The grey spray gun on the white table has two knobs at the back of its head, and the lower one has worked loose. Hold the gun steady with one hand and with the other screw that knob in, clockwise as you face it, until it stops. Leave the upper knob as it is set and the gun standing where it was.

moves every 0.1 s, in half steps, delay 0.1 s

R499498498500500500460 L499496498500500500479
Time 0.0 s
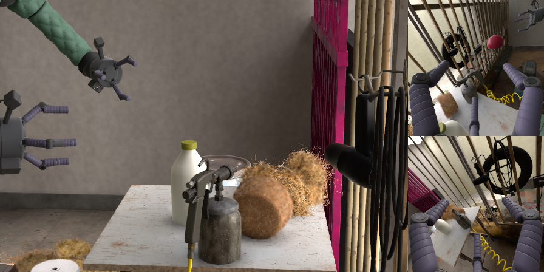C514 R434584562594507534534491406102e338503558 L441583715550507414416478450102e357520731

R499502502497500497460 L501500496502500501500
R504508507493498494460 L506504493504500499500
R511524520485494487500 L517516486509498498500
R522542533475492478460 L529530477516496496500
R534560547463488469462 L542544469522494496500
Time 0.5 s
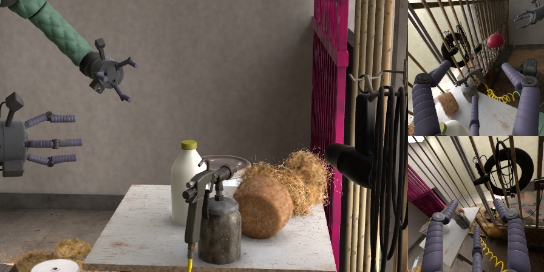C514 R435586564594505535535486408064e340505556 L443585714550509414416480449093e357520731

R543574560453486459500 L555554462526494495500
R546584570447484453500 L560560457530492496500
R549588577445482453500 L563564456532492497500
R548588578444482450500 L565564456533492495500
R549588581444482450500 L564564458533492495500
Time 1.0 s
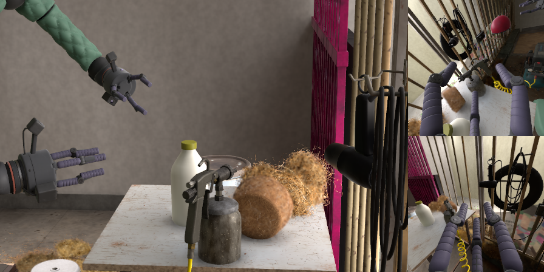C514 R444601576589493545535449422036e358521546 L454596707554522419418491443081e363522728

R549586583444482450500 L564564458533492495500
R550586585443482452500 L564566458533492495500
R552584588443482452500 L566564459533492495500
R554582588441482452500e586602519 L566564459533492495500
R554580588441482452500e586592521 L564564458533492495500
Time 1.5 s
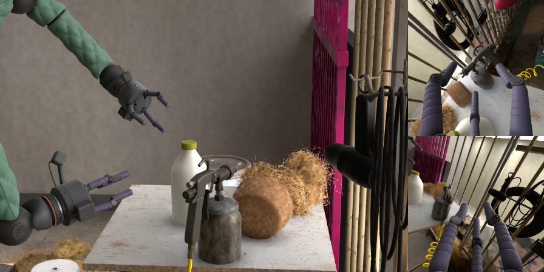C514 R454618592579485559521415451036e376543545 L467609699559537428421507439081e370525725

R555578591441482452500e586586525 L565564456533490495500
R556574593441482452500e575578534 L566562459533490495500
R558570596441482452500 L566564459533490495500
R559564598443482452500 L566562459533492495500
R561558599443482452500 L564562460533492495500
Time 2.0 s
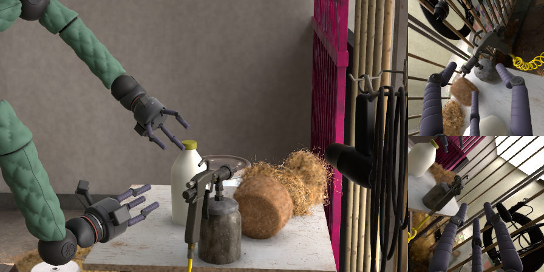C514 R465633610566487574494401488036e391559550 L480622691564549441425522438081e379529719

R558548596446482455500 L559556461530492496500
R555538589450484458500 L556552464528492496500
R546526578456486464500 L546544470524494497500
R539516566465490471500 L538534476520496495500
R530506548473492478500 L528524481516496496500
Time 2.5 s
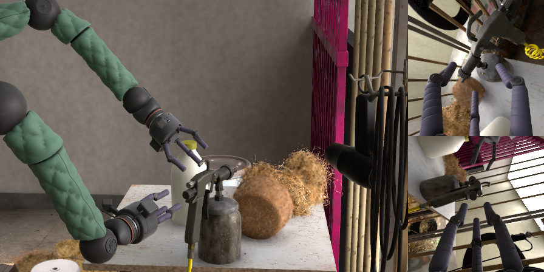C514 R476642627555495584466407517036e400569560 L492633684567558453428536440081e388535712

R521502535482496484500 L520514487
R512498522488496490500 L511508491506498500500
hold
hold
R500496500498500499500
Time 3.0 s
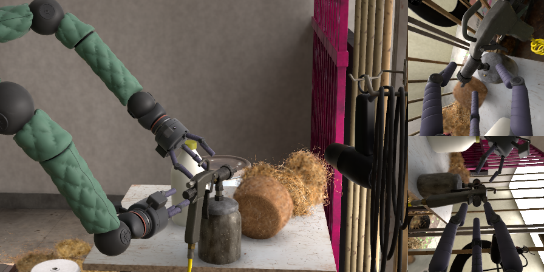C514 R480643633552500586457413525036e403570564 L496636682568560458429540442081e391538709

R498496499 L496498499
hold
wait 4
R496494499 L496494499
L494494498
R494494498
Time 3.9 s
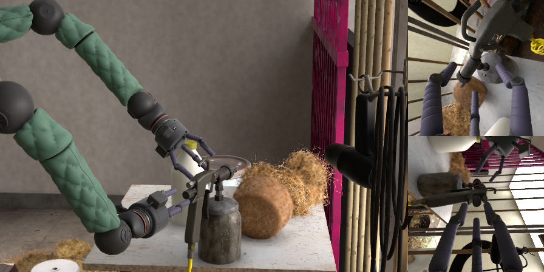C514 R480643633552500586457413526036e403569564 L496636682568560458429540442081e391538709

hold
R496496499
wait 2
R501496502 L506504495
R502496507 L515512490
R508496515 L530524484501498498500
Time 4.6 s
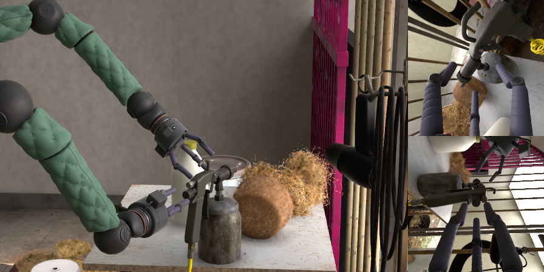C514 R479642633552500586457413526036e402569564 L495636682568560458429540442081e391538709

R513496520 L540530478
R516496523 L542532477
R517496526 L538528478
R514496525 L528520481
R512496524 L518512487500498500460
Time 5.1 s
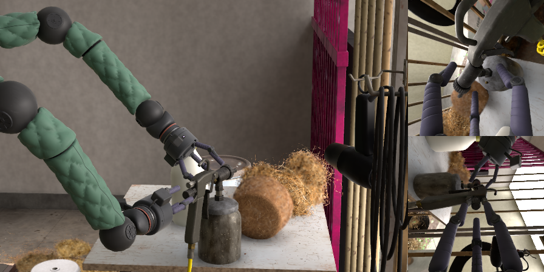C514 R482642637552500586457413526036e404570566 L502642678569559459430540441081e397544706

R509496519501500498500 L510504493500498500460
R506496514 L504498495500498500460
R504496509
R502496507 L499496498500500500460
hold
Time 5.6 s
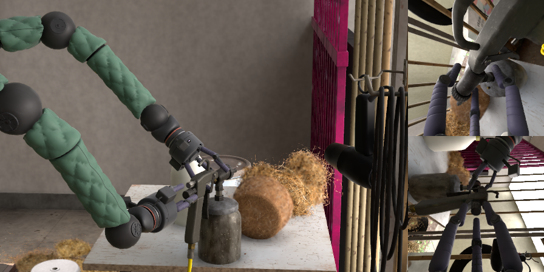C514 R484642640552500586457413525036e405571569 L505643677569559459430540441056e399547705

hold
hold
R498496499500500500464
hold
hold
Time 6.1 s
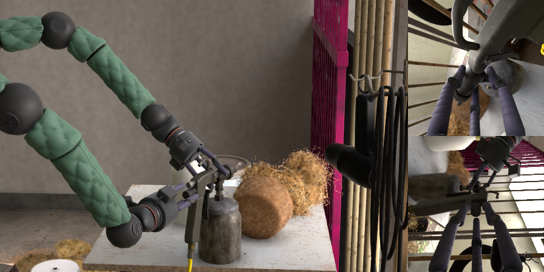C514 R485642641552500586457413526036e405571569 L505643677569560459430541441046e399547705

hold
hold
hold
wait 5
R498498499510498517500
R498498499521498535500
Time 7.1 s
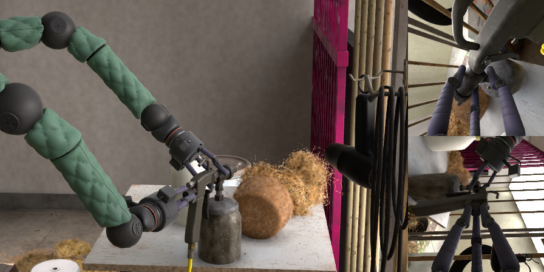C514 R485642641552500586457413525020e405571569 L505643677569560459430540441046e399547705

R498498499541498568500
R496498499556500593500
R498496499568500611500
R498496499572500619500
R498496499575498622500
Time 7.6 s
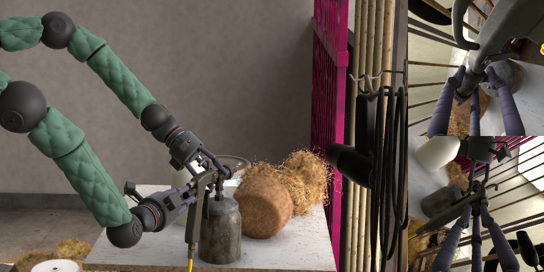C514 R485642641551500586498400501020e408570568 L505643677569560459430540441046e399547705

R498496499575498622500
R498496499577498624500
R498496499577500624500
R498496499577500624500
R498496499577500624500
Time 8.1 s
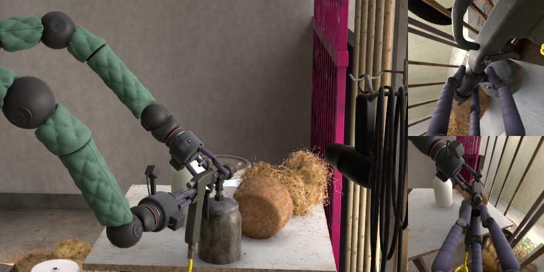C514 R485642641552500586568440459020e412567567 L505643677569560459430540441046e399547705

R498496499577500624500
R498496499577500622500
R498496499572500617500
R498496499568500609500
R498496499561500599500
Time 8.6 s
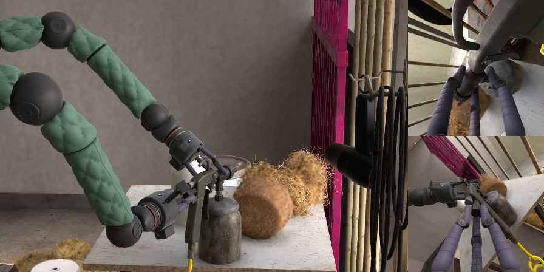C514 R485642641552500586582530451020e416566566 L505643677569560459430540441046e399547705

R498496499555500589500
R498496499549500577500
R498496499541500566500
R498496499534500554500
R498496499529500544500
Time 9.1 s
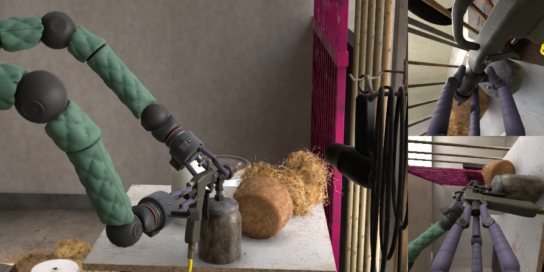C514 R485642641552500586547584471020e418565565 L505643677569560459430540441046e399547705

R498496499525500536500
R498496499522500533500
R498496499522502533500
R498496499522502533500
R498496499522502533500
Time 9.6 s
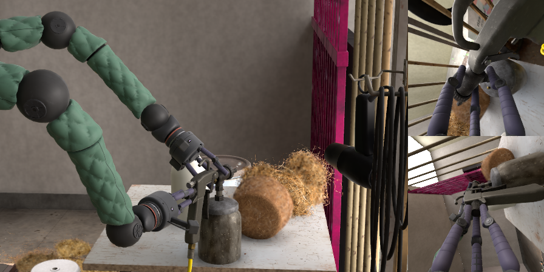C514 R485642641552500586522597486020e419564565 L505643677569560459430540441046e399547705

R498496499522500533500
R498498499522500533500
R496496499496500493500
hold
hold
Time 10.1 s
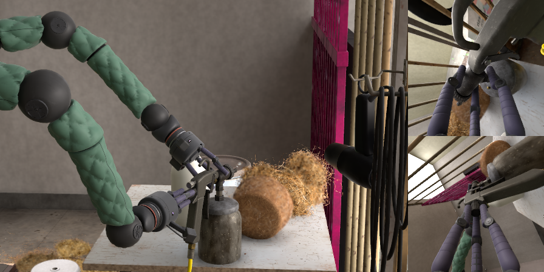C514 R485642641552500586504600497020e420564565 L505643677569560459430540441046e399547705

R498496499
hold
hold
hold
hold
R498496499501500502500
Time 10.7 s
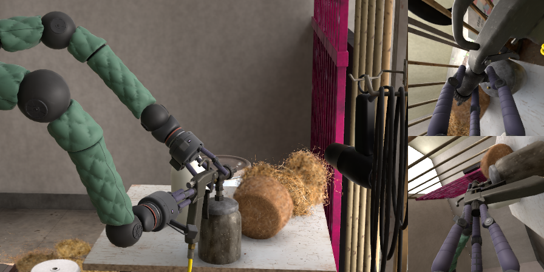C514 R485642641552500586513599492019e420564565 L505643677569560459430540441046e399547705

R498496499507500512500
R498496499512500522500
R498496499517500528500
R498496499517500528500
R498496499513500520500
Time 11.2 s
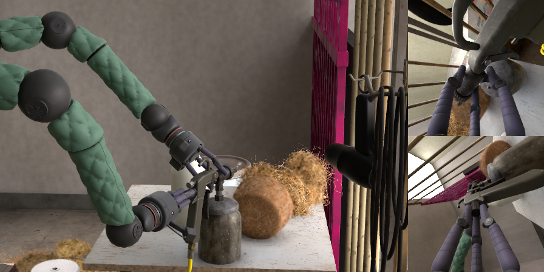C514 R485642641552500586503600498019e420564565 L505643677569560459430540441046e399547705

hold
R498496499504500507500
hold
hold
hold
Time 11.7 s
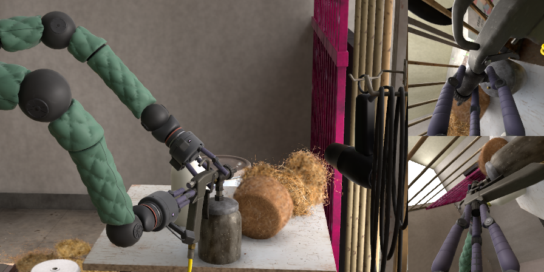C514 R485642641552500586497600502019e420564565 L505643677569560459430540441046e399547705

hold
hold
hold
hold
R496496499501500502532 L496496499500500500534
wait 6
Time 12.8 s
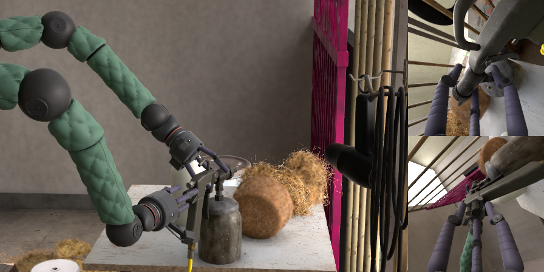C514 R485642641552501586496600502051e420564565 L505643677569560459430540441069e399546705

hold
R495498494 L491494502
R488496484 L483484508
R475496464 L463468519
R460496438 L441448533
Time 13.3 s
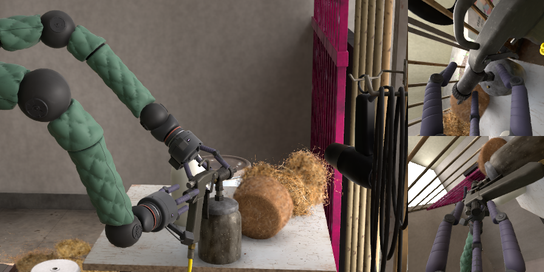C514 R484642640552501586495600502051e420564564 L504643677569560459430540441080e398546705

R445496417 L423432544
R438496403 L413422550
R443496411 L416428546
R455496427 L431440536
R468496451 L453460526
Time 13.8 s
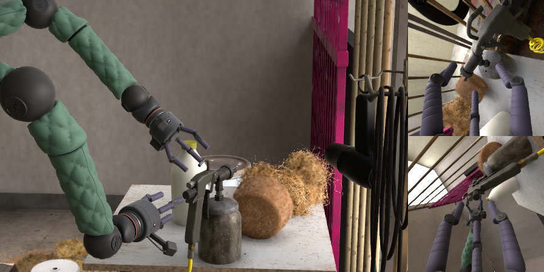C514 R474642624552501585495600502051e416561553 L491630685570559460431541440080e387534710

L473478513
hold
hold
hold
R496496499
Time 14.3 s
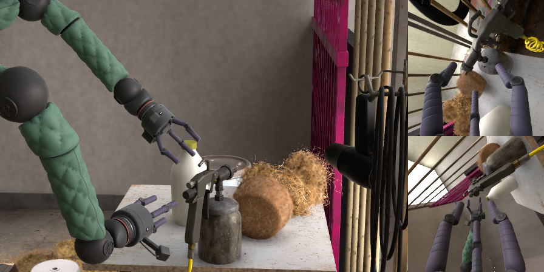C514 R472642620552501586495600502051e413560548 L486627688569560459430540441080e382529712

hold
hold
hold
hold
hold
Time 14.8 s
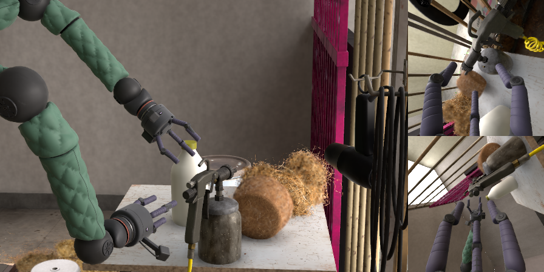C514 R472642619552501586495600502051e413560548 L486627688569560459430540441080e381529712

hold
hold
hold
hold
hold
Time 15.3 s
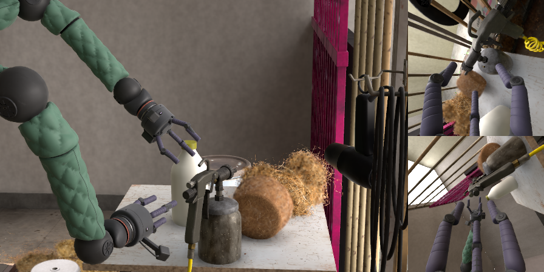C514 R472642619552501586495600502051e413560548 L486627688569560459430540441080e381529712

hold
hold
hold
hold
hold
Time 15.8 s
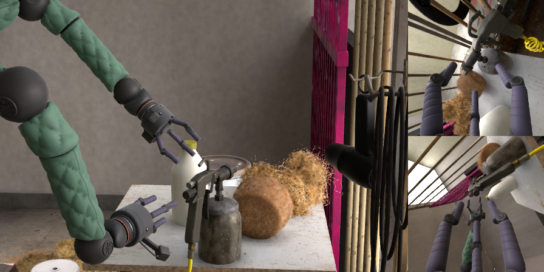C514 R472642619552501586495600502051e413560548 L486627688569560459430540441080e381529712

done
